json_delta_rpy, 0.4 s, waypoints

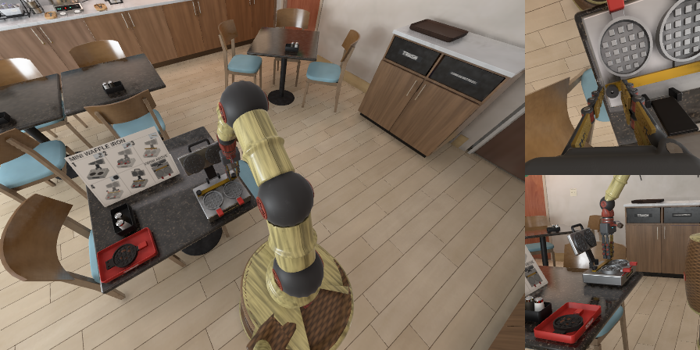R 590 -205 865, 1 0 -100, 42 91 1, 35. Camera 30 137 1732, 41 -42 -81, -71 -70 0

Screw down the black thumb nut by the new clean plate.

{"arm": {"position": {"x": -0.4, "y": 0.5, "z": 0.5}, "rotation": {"roll": -0.5, "pitch": 0.4, "yaw": 51.1}}}
